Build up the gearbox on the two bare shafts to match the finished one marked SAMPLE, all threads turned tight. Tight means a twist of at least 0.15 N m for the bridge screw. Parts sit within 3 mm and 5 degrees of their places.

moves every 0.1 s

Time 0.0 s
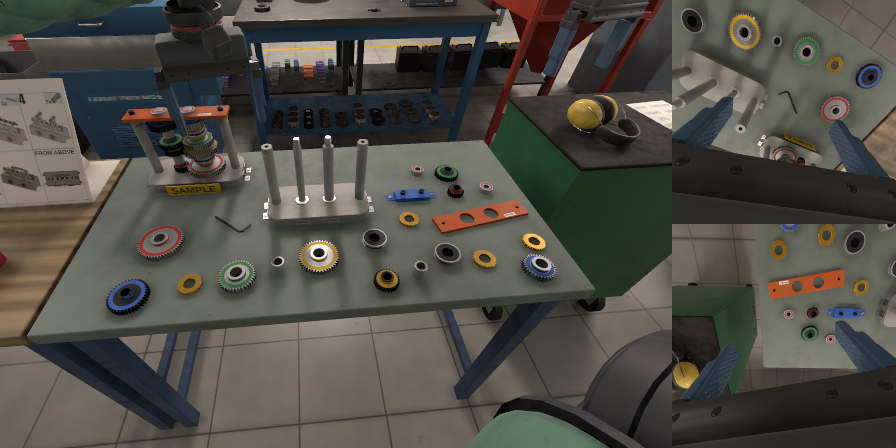C546 R607559401500600500406500467110e678548306 L455568367500600500406500467110e346528305 E481545

R499498498 L499499498
R499498498 B495501494
B483502481
B468505464
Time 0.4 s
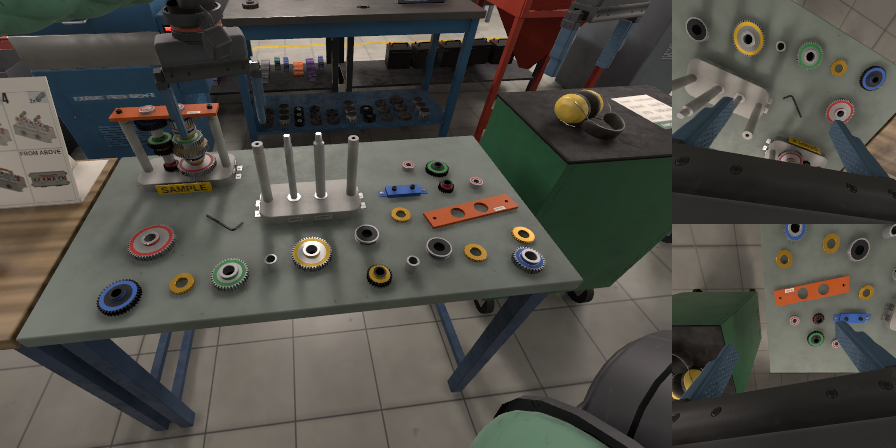C546 R608559400501600499406500467110e678548307 L455568366500600499406500467110e345528302 E481545

B456508451
B450509444
B450507446
B457506452
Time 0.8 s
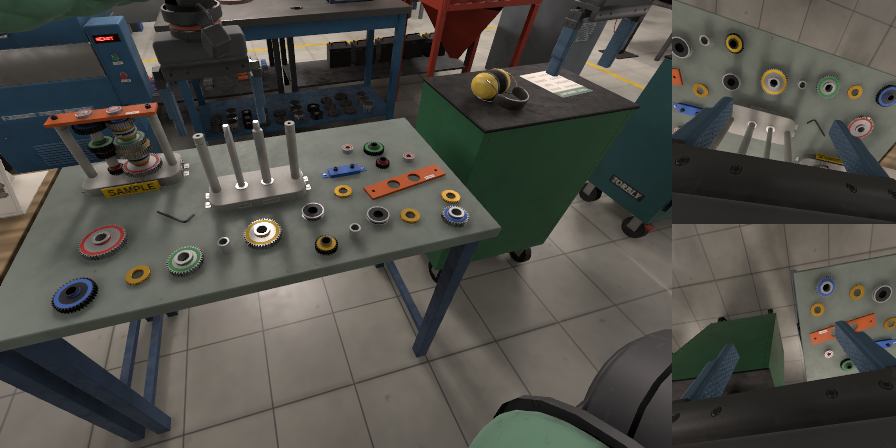C546 R607558400499600500406500467110e677549306 L455566366500600501406500467110e344528305 E481545

B468505464
B485503482
L497502504
hold
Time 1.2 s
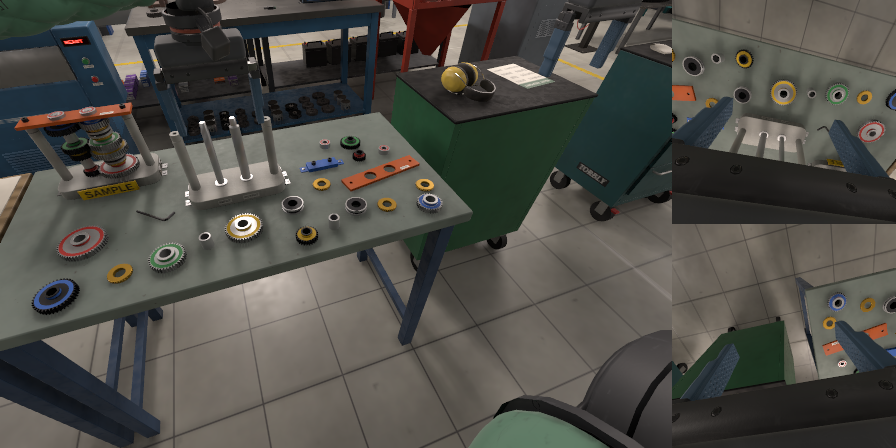C546 R606559403500600499406500467110e677546308 L454568369500600499406500467110e346529305 E481545

hold
hold
hold
hold
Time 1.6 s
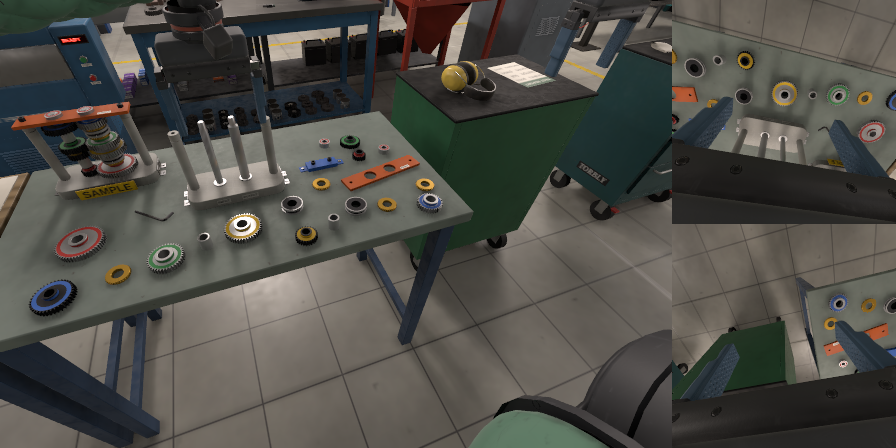C546 R607558401500600500406500467110e678548306 L455567367500600500406500467110e345528305 E481545

hold
hold
hold
E501500
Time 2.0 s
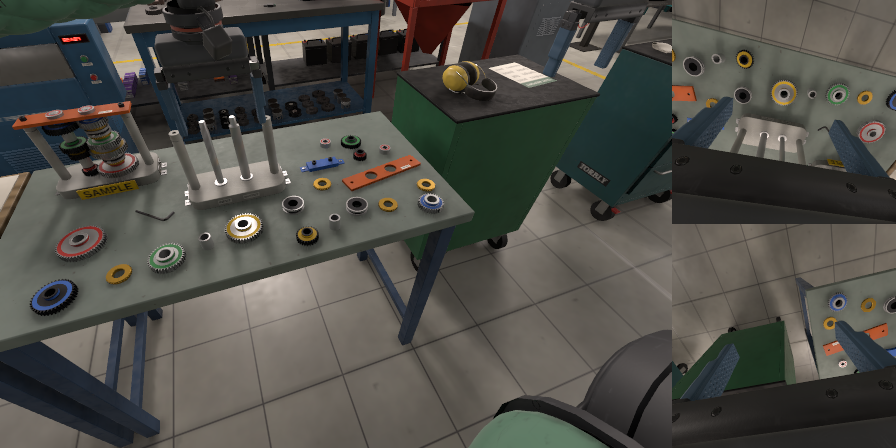C546 R607559401500600500406500467110e678548306 L455568367500600500406500467110e346528305 E481545

E515500
E537500
E555500
E554500
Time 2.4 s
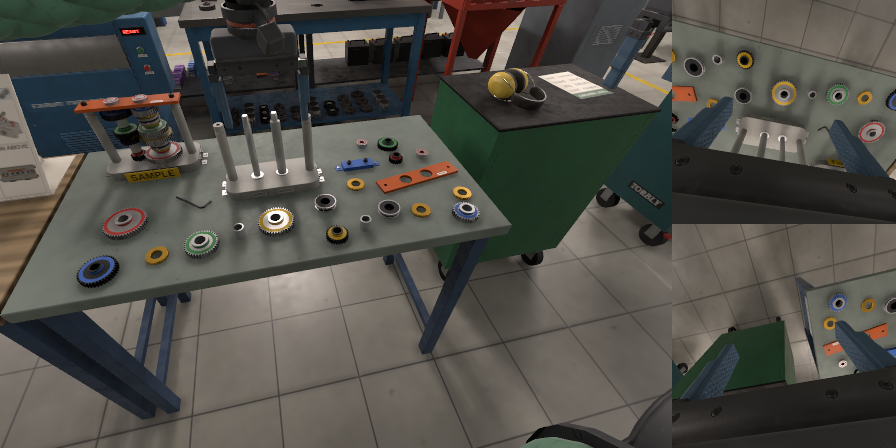C546 R632559383500600500402500482110e687548278 L476567373500600500402500482110e359528327 E489545

hold
hold
hold
hold
hold
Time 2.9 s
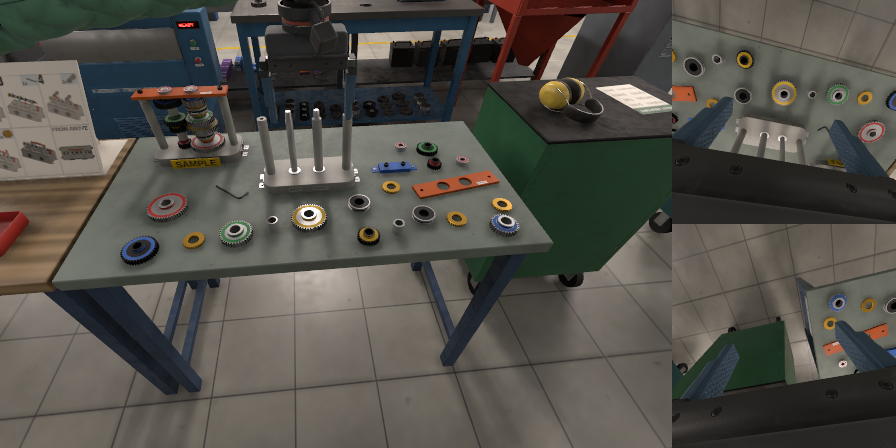C546 R645559370500600500400500490110e691548261 L489568374500600500400500490110e368528339 E494545

hold
hold
R491504499500506500460 L505503504500494500460
R481510500500514500460 L512509511500487500460
R470517501500522500460 L522516518500479500460
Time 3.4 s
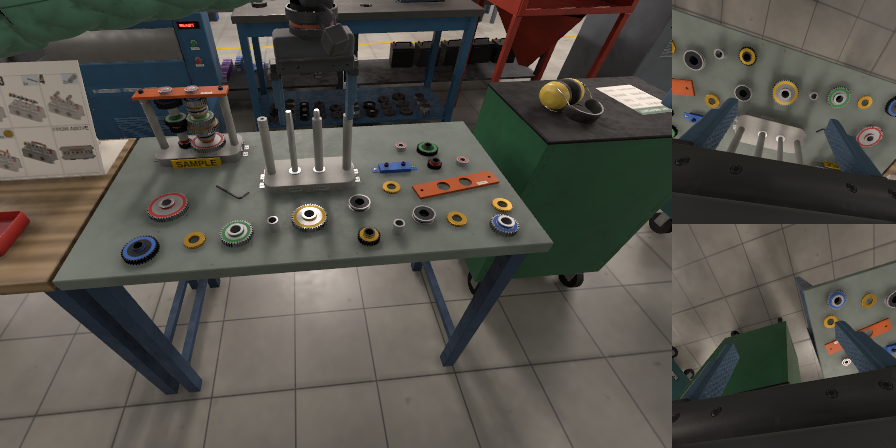C546 R642561370500600500400500501110e691547262 L492570377500600500402500481089e371529341 E494545

R461523502499528500500 L528520524499471499460
R456527502498531501460 L532523527499468499474
R454527502498533501474 L533524528499467499500e538509519
R453527501498534502500 L535524527498466498500e539510518
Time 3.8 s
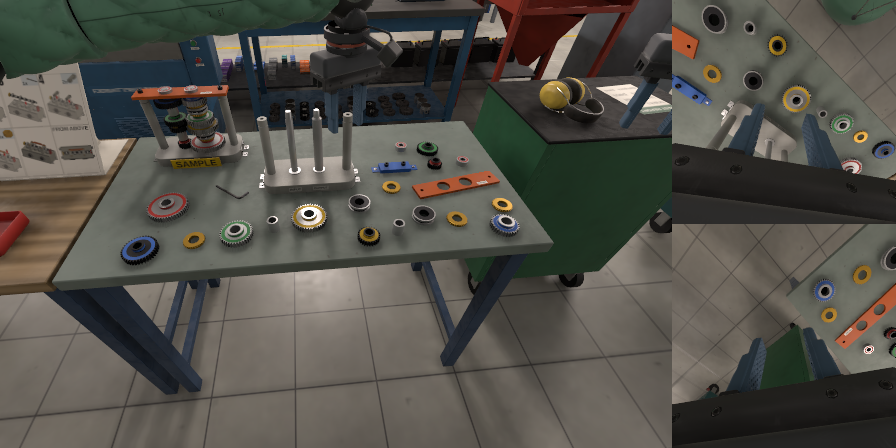C546 R624573372499600497410501544044e689543268 L505580388501600497420499440044e385532348 E494545

R452528500497534503500 L536524527498465496500
R452528501497534504500e491483525 L536524528498465495500
R451528502497534505500 L536524529498465495500
R451527502497534506500 L536524530498465493500
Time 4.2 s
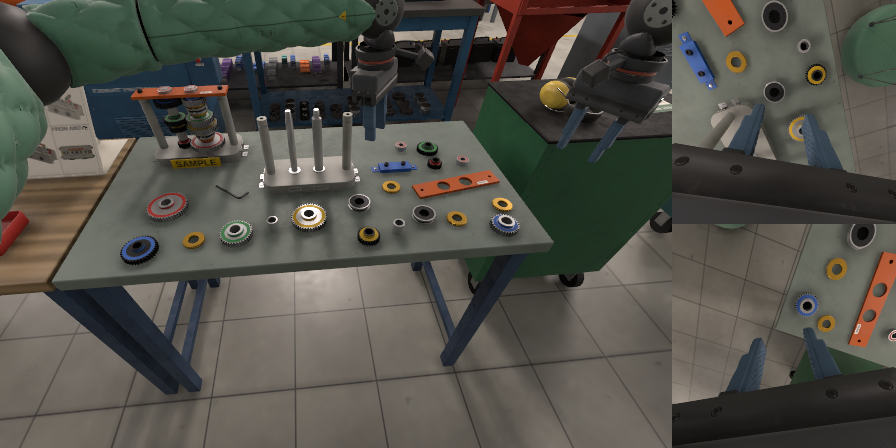C546 R603586373492600495444500583044e686537277 L521591401508600495461499408044e399537354 E494545

R452527502497534508500 L536524530499466492500
R451527503498534509500e491492523 L537524530500466491500
R451528503499534510500e491493522 L538524530501465489500
R452526504500533512500e492497519 L536522531503466488500
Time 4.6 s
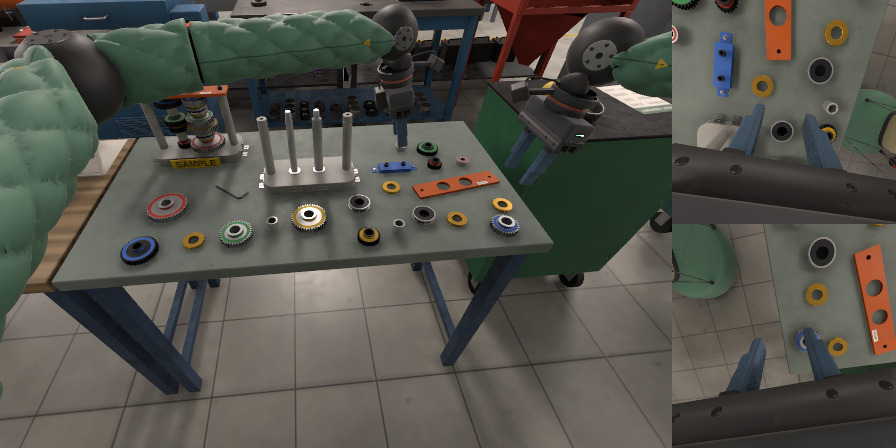C546 R583599374479598498491500600044e683534285 L538602414522598502511499401044e411546358 E494545

R451527505501534513500 L536523532505465488500
R452526507503534513500 L536522532507466488500
R452526506505534514500 L535522533508466487500
R458523506507530513500 L530519530509470488500
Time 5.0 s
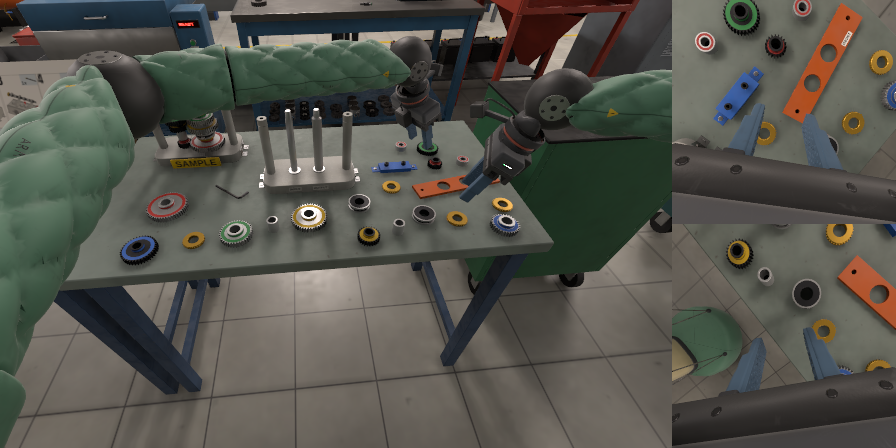C546 R562611377464592516541500591044e680535292 L554613428533592523559500419044e422552360 E494545

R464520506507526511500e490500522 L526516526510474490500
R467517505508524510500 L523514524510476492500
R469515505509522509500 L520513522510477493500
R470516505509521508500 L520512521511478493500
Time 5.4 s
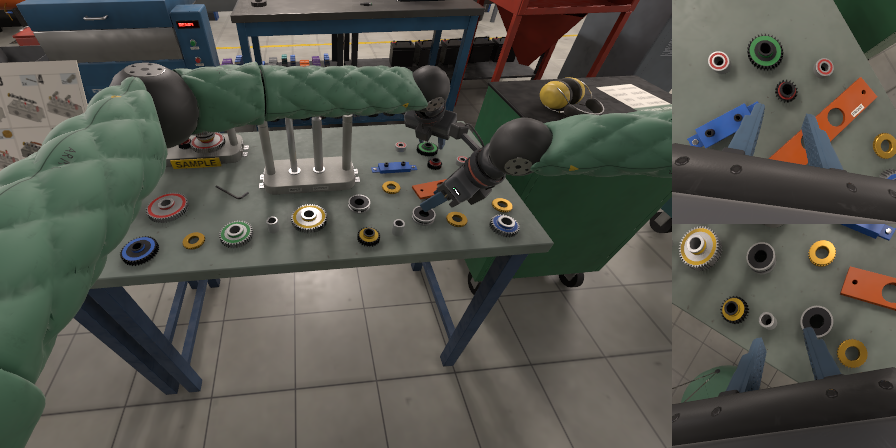C546 R548620380461583539571500571044e675536301 L564620439530583546584500445044e433556360 E494545

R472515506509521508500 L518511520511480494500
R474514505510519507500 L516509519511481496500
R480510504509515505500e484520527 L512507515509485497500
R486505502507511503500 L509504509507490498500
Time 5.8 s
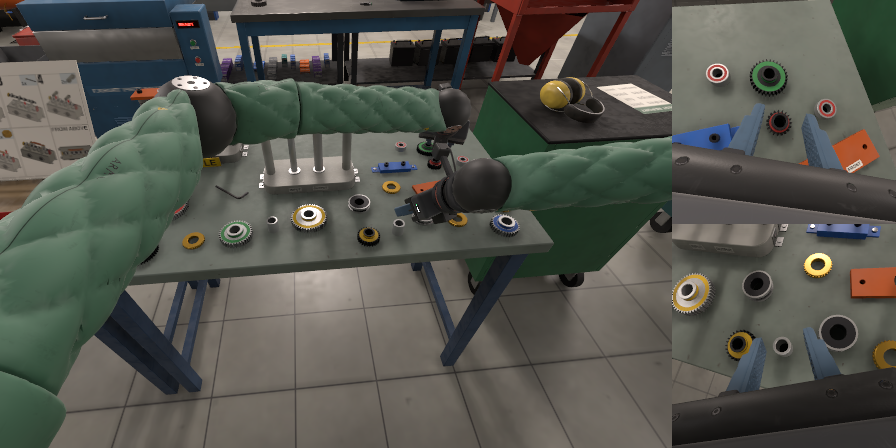C546 R538626382467574559587500549044e669544313 L571625448521574564595500470044e446561360 E494545

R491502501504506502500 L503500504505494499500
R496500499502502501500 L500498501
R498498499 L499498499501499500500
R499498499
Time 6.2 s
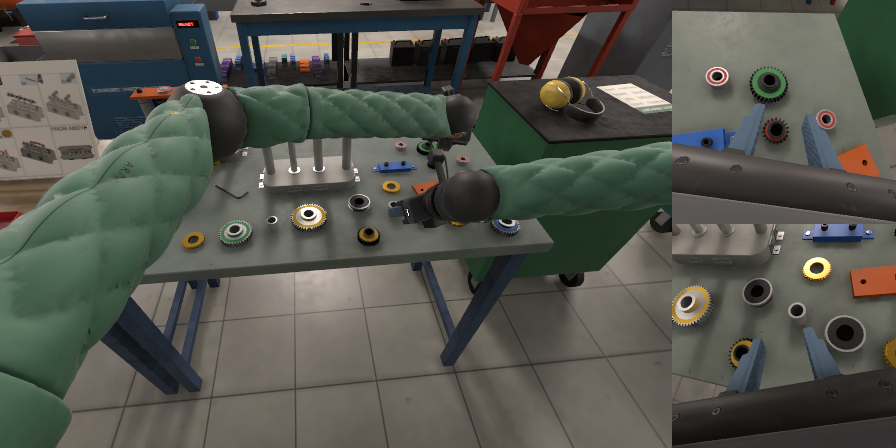C546 R536627383469571563590500544044e667547316 L573626449518571569597500475044e449562360 E494545

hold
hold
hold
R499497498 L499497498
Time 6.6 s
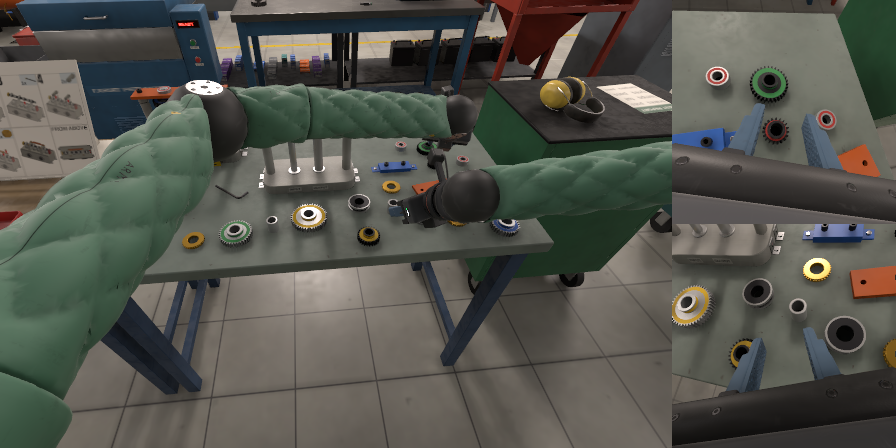C546 R536627383469571563590500544044e667547316 L573626449517571569597500475044e449562360 E494545

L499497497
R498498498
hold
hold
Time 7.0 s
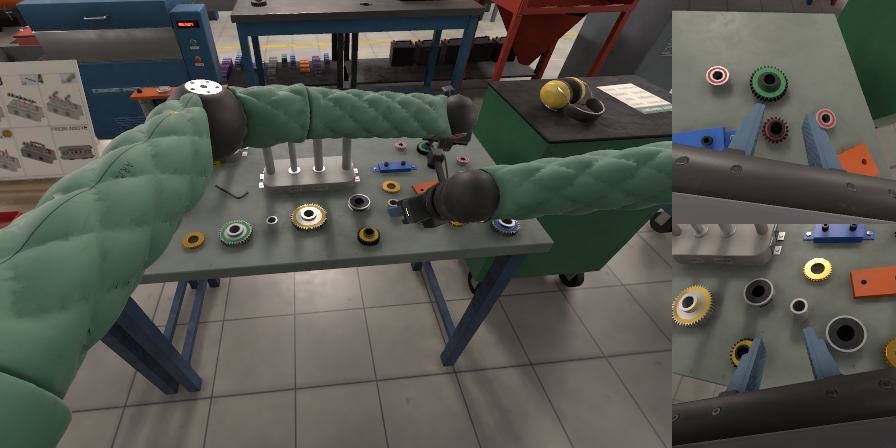C546 R535627382469571563590500544044e667547316 L573626449517571569597500475044e449561360 E494545

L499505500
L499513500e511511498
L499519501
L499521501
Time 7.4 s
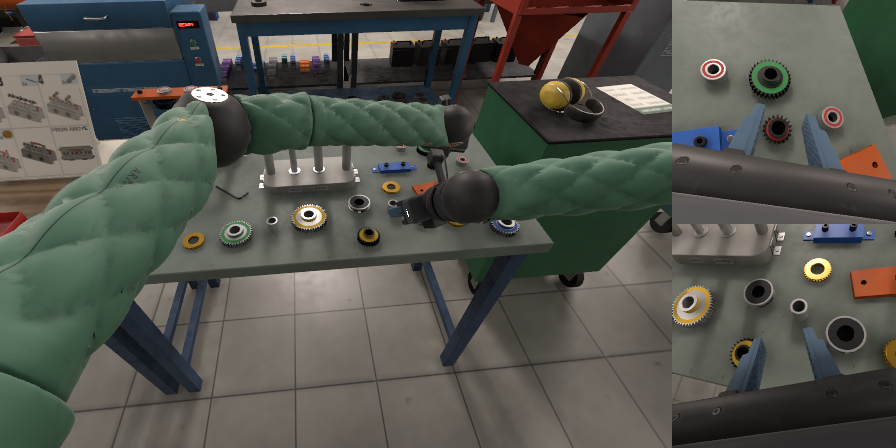C546 R535627382469571563590500544044e667547316 L573632450517571569597500475044e450564359 E494545

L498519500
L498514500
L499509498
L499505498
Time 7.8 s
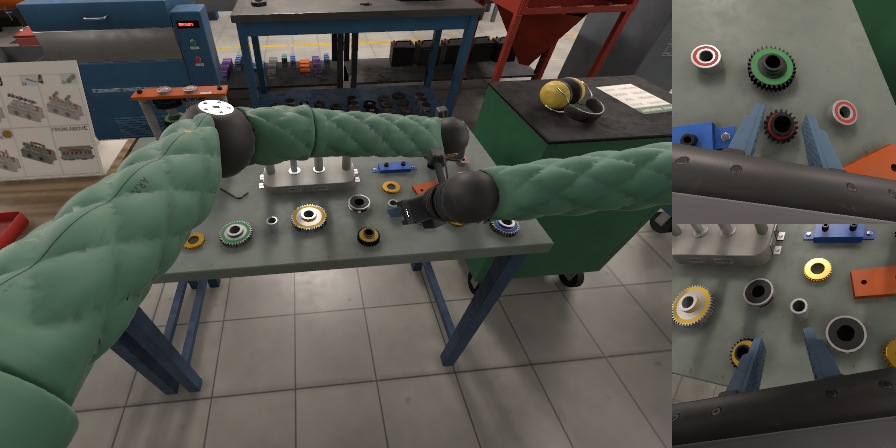C546 R535627382469571563590500544044e667547316 L572639450517571569597500475044e451569359 E494545

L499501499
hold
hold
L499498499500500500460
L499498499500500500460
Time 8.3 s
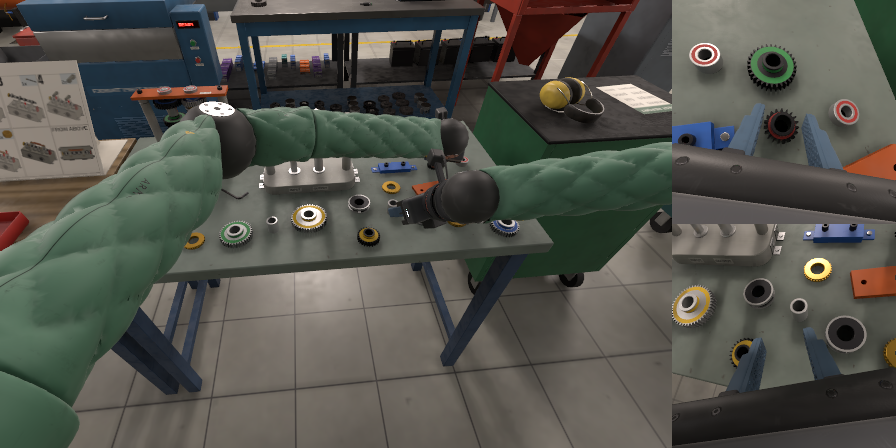C546 R535627382469571563590500544044e667547316 L572640450517571569597500475044e451569359 E494545

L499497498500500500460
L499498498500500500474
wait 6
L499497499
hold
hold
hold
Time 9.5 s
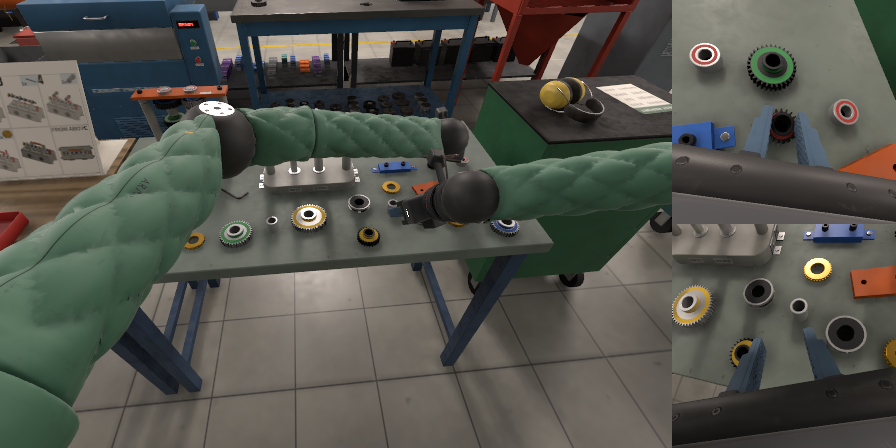C546 R535627382469571563590500544044e667547316 L572640450517571568597500475026e451569359 E494545

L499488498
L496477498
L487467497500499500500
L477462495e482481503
